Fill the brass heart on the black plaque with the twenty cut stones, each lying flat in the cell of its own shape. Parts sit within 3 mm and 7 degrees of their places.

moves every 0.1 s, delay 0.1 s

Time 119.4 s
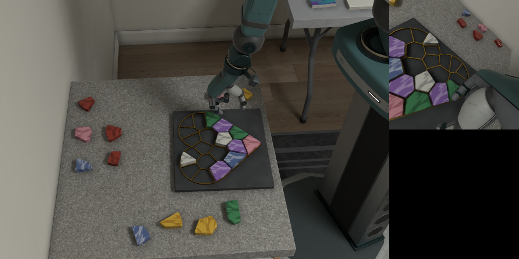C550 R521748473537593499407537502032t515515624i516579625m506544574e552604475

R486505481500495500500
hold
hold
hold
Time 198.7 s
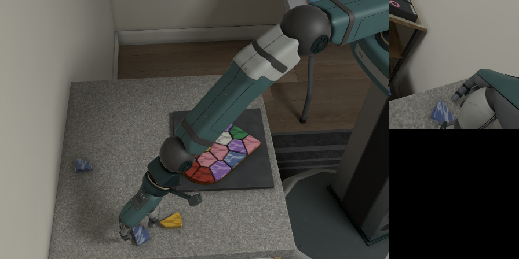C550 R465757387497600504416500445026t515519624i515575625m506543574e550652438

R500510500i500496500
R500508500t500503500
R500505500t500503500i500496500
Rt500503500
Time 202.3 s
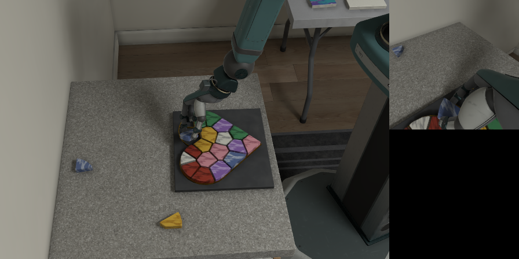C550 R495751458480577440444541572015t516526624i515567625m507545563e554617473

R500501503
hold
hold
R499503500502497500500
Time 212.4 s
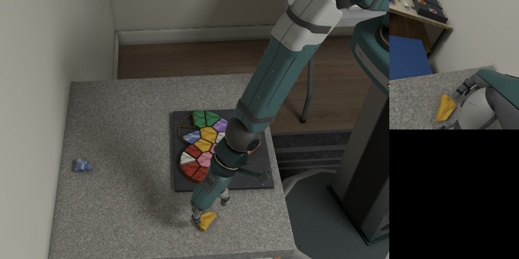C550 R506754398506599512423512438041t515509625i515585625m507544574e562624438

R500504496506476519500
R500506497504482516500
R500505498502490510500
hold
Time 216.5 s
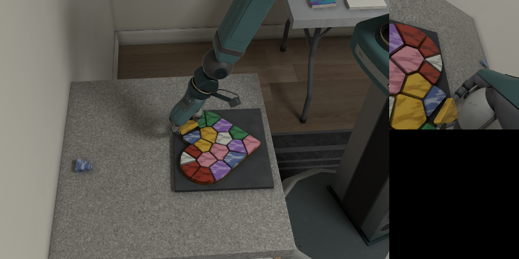C550 R492754464504595532417521448030t515514624i515574625m507545563e553619470

R500505500
R500504500
R499503500
R499503500
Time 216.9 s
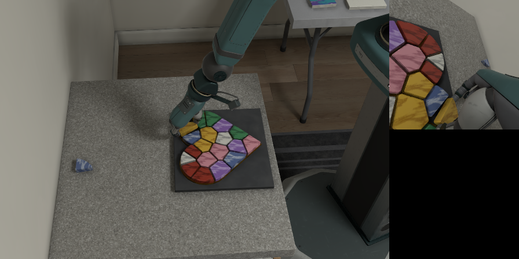C550 R492756464504595532417521448031t515514624i515574625m507545563e552621470

hold
hold
hold
Rt500506500i500495500
R499500501t500501500i500500501
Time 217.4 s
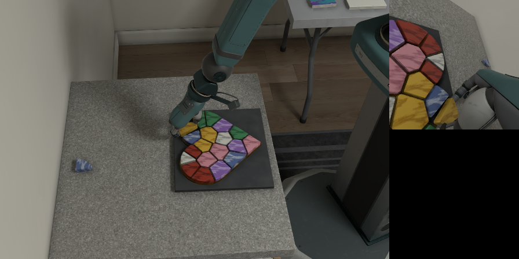C550 R491756464504595532417521448031t515514624i515574625m507545563e551621470

R499499501t500498500i500502500
R500497500t500496500i500504500
R500493500t500495500i500504499
R500489500t500498500i500505500m500500502
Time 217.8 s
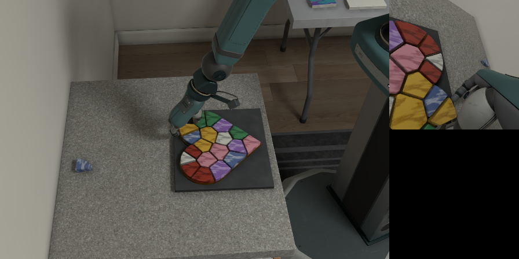C550 R491755464504595532417521448035t515511624i515577625m507545563e552621470

R500486500i500504500m500499506
R498486499499501500500t500501500
R485491494496508498500t500501500i500502500m500500506
R470499487491517496500m500500506
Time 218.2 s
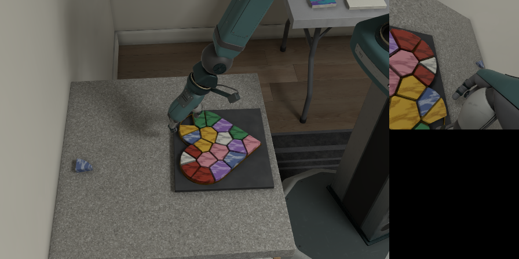C550 R490749464504595531416520449038t515510624i515582625m507544568e554617471

R454504480487525495500
R445505476485530495500m500500504
R442505474484532496500
R443506474483533498500
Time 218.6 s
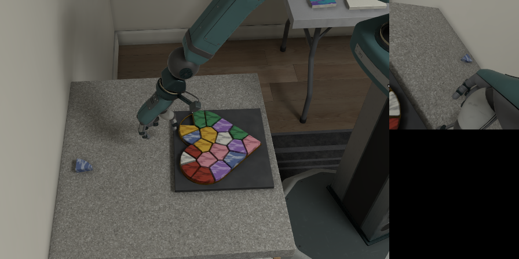C550 R471750455519598508404521479038t515510624i515583625m507544574e549626469

R444506474483533501500
R444506474482533503500
R446507475480533505500
R450507476480531507500
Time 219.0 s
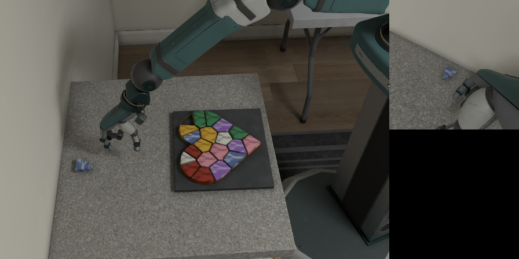C550 R448751443515596475404520520038t515510624i515583625m507544574e542646466

R459506480481526509500
R470505486484520509500
R484504493490512506500
R494502498
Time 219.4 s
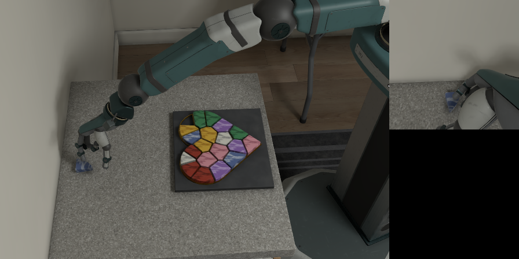C550 R432753435493587451414520547038t515510624i515583625m507544574e540664464

hold
hold
R500507500
R500512500
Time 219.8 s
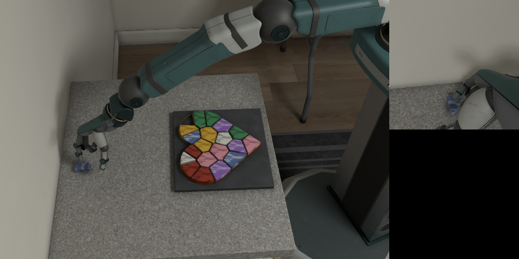C550 R431753434491586450415519548038t515510624i515583625m507544574e540665464

R500513500
R499508500
R501505501
R504505501
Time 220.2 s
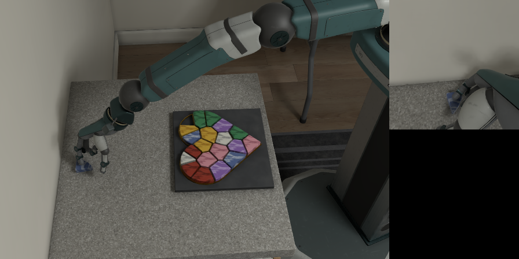C550 R431756434490586450415519548037t515510624i515582625m507544574e540669464

R510505503
R518505507
R527505510
R532505512500501499500i498500500
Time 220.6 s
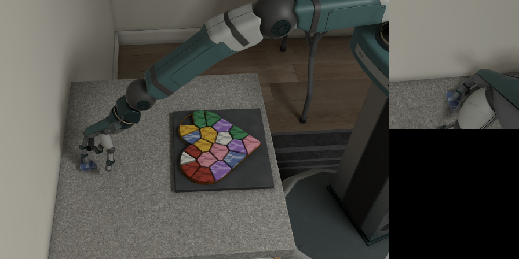C550 R435757436489586450414518548038t515510624i516583625m507544574e540662464

R534505513
R534504512500501498500
R534504512500501497500i498500500
R533505512500502498500
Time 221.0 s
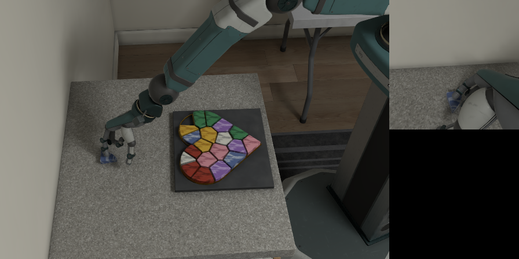C550 R448756442488586450415517550038t515510624i516583625m507544574e542647466

R530505510i498499500
R524504508
R514502504
R506499500
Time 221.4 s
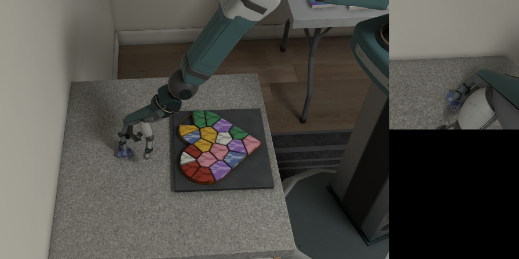C550 R459756446487586450416517551038t515510624i515583625m507544574e544639467

R502493499
R500488500500500497500
R497491507503498491500i501500500
R493497513507496484500
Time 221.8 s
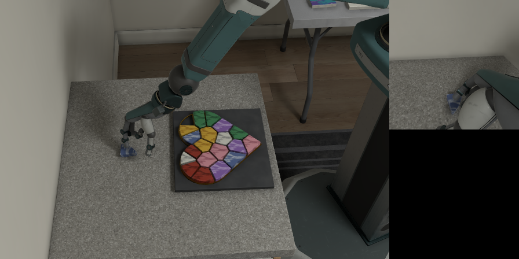C550 R460753446491587451416520551038t515510624i514582625m507544574e545636468

R490501517508494481500
R490502517507494481500
R494501512504496488500
hold
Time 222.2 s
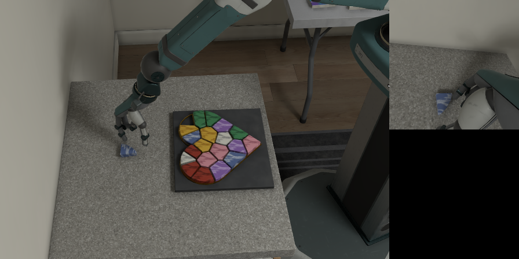C550 R457753453517590460420536547038t515510624i515582625m507544574e543641470

R501501501
hold
R500502500
R499506501
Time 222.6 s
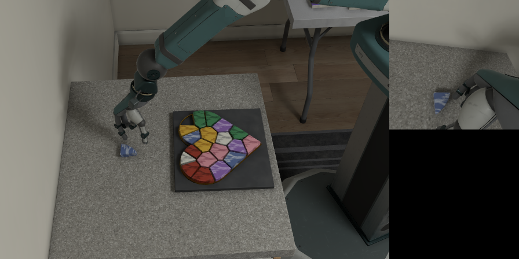C550 R457753454518590460420537547038t515510624i515582625m507544574e542643471

R499511502500500499500
R500513502
R500512500
R495506493501497500500
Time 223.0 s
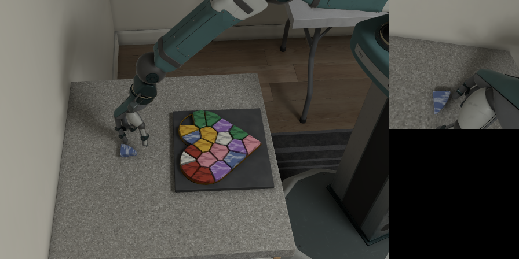C550 R457757454519590460420538547038t515510624i515582625m507544574e541646471

R491503485501494500500
R491502482502492499500
R493501483503490499500
R497500482504486499500
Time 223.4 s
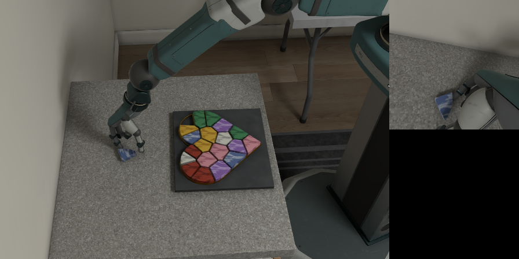C550 R454758449524590464417538541038t515510624i515582625m507544574e540651469

R500501480505482498500
R503501482506478498500
R506501486507476499500
R509500488507474499500
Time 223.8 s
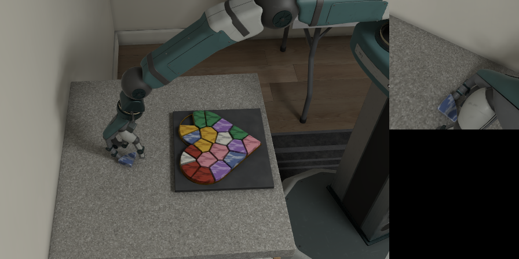C550 R454758442534592480409538519038t515510624i515583625m507544574e540657465

R511501490507473499500
R507500494505482500500
R502496498
R500490500
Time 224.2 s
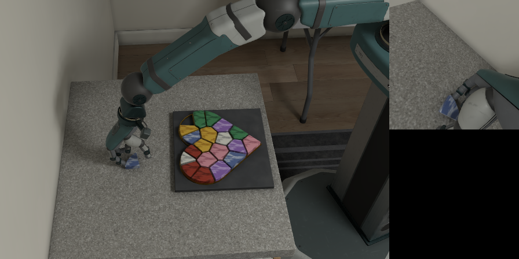C550 R458757440538593498407537494038t515510624i515583625m507544574e541657462

R500487500
R500490500
hold
hold
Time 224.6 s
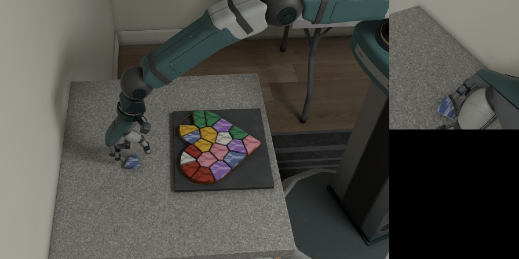C550 R458753440537593498407537494038t515510624i515583625m507544574e541653462

hold
R499503500499499506500t500505500i500495500
R499504501498498512500
R499504502497497517500i500495500
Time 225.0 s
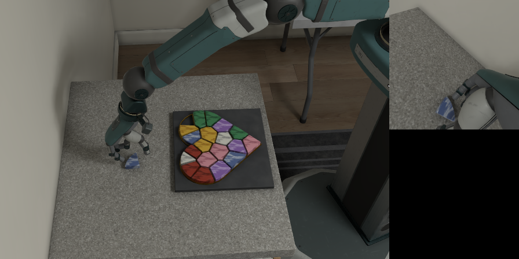C550 R457754440532595497406532493035t515512624i515580625m507544574e541651462

R499504502497497521500t500504500i500497500
R499505502498497520500t500502500i501497500
R500505502499497516500t500506499i501493499m500500497
R500504501499498509500t500501500i500498500m500499500
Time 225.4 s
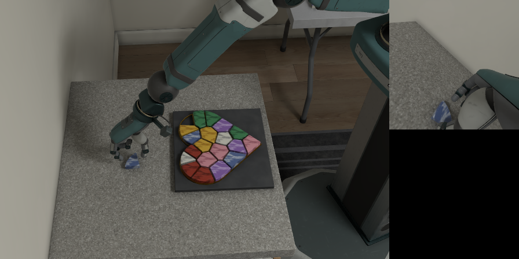C550 R456755441506600495401506488028t515516624i515576625m507544574e543642463

R500502500i500501500
Rm500500502
R499501500500500500500
R500502500t500505500i500496500
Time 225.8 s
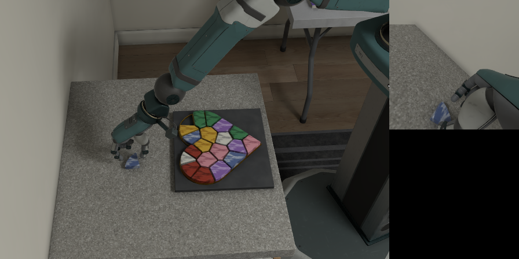C550 R456755441501600495401500487027t515518624i515575625m507543574e544641463

R500507499499501500500
R501512498498502500500t500505500
R500514499t500505500i500496500
R500512500499501500500t500504500i500496500
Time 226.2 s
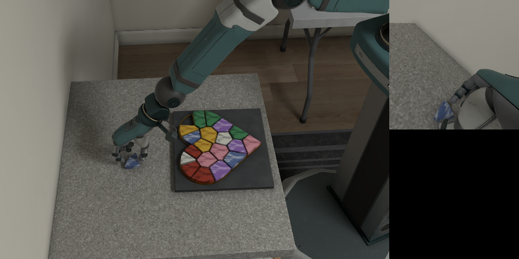C550 R456759440501600493401500489020t515522624i515571625m507544575e543643463

R500507500t500504500i500496500
R500503500t500501500i500499500
Rt500504499i500496499m500500498
Rt501507498i501493498m500500497
R500500500
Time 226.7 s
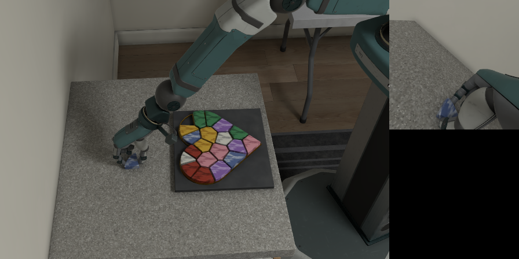C550 R456761440501600493401500489017t515524624i515569625m507544574e543645463

R500498500t501508499i501492499m500500497
R500492500t500508499m500500497
R502487502500500499500m500500497
R512483512501501496500i501492498m500500497
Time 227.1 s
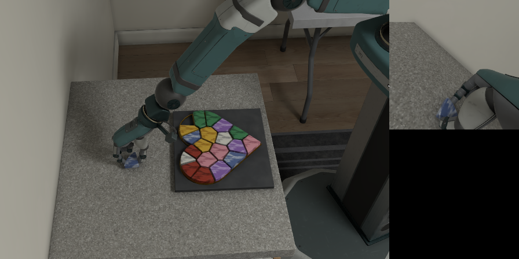C550 R456758440501600493401500489016t515525624i515569625m507544570e543644463

R525482525502502493500t501509498m500500497
R537483537503504490500i501491498m500500497
R545485545503505487500t501511498i501490498m500500497
R549491549503506485500m500500497
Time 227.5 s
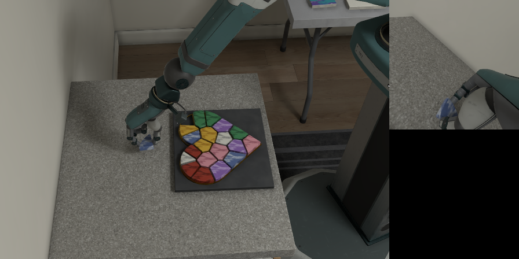C550 R468751451511599495401511494016t515525624i516568625m507544566e546632467

R548498549503506485500m500500497
R542505543502506487500m500501498
R533508535501505490500
R519507521501503494500
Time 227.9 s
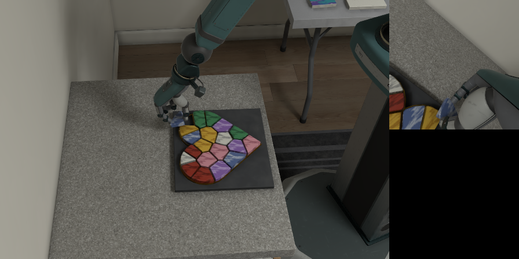C550 R487750469529596496404529502016t515526625i515569625m507544563e551621476

R507503508
R501501502
hold
hold
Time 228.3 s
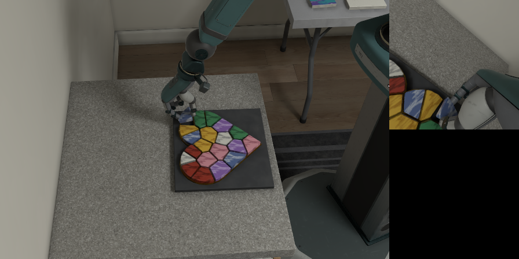C550 R491751473532595496405532504016t515526625i515569625m507545563e551620478

hold
R502504501
R503506502500500499500
R502508502
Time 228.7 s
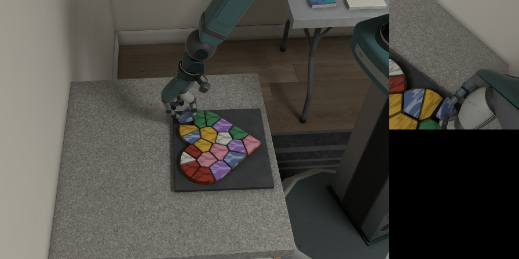C550 R491752473532595496406533504016t515526625i515569625m507545563e551620478

R500508501
R500508500
R500507500
R500505500
